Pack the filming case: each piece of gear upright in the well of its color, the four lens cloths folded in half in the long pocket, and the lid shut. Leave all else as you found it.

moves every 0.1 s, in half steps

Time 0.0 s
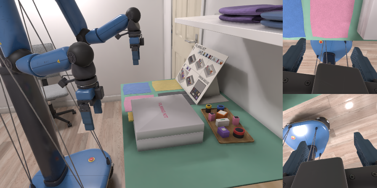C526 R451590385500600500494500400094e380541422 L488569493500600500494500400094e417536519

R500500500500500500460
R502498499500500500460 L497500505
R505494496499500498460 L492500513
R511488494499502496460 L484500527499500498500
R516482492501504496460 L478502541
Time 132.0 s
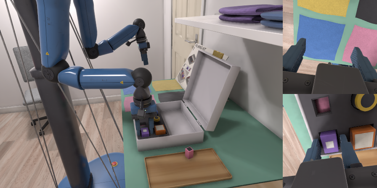C526 R494617398500600500599500511041e416550412 L500584541511599501511500401094e424554513

R502480498
R508466497498498500500
R517458493
R540464484500494500500
R565478474500488502500
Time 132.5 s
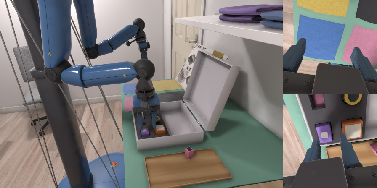C526 R499608396501600499599500514041e420551412 L500584541511599501511500401094e424554513

R578492466500486502500
R579500464500486500496
R577504458500486500500
R572506453500488500500
R568510453500490500500
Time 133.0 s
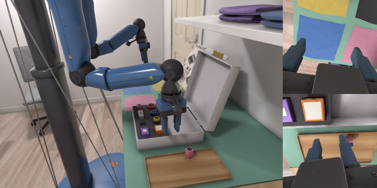C526 R520608386499600500596501526037e443554407 L501584541511599501511500401094e424554513

R564516458500492498500
R554524468498494498500
R539530478
R524526486500498500497
R515516492
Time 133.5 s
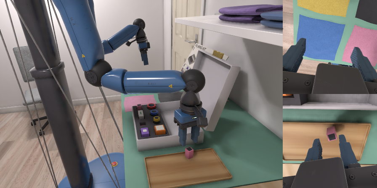C526 R533615378499600500595501531037e457552402 L501585541510599501511500401094e424554513

R507508495
hold
hold
hold
hold
hold
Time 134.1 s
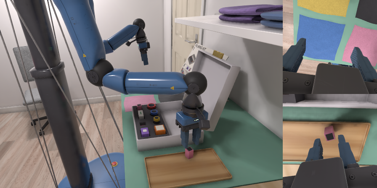C526 R534616377500600500595500531034e458552402 L500584541511599501511500401094e424554513

R500504500500496500500
R500512500500490500500
R500520500500486498500
R502524502500486498500
R500528502500490500500
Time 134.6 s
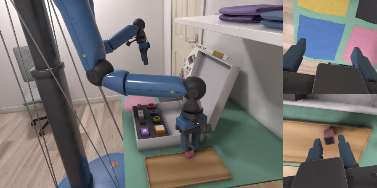C526 R534621377500600500591500541034e459552402 L500584541511599501511500401094e424554513

R500526500
R500520500
R500514500
hold
hold
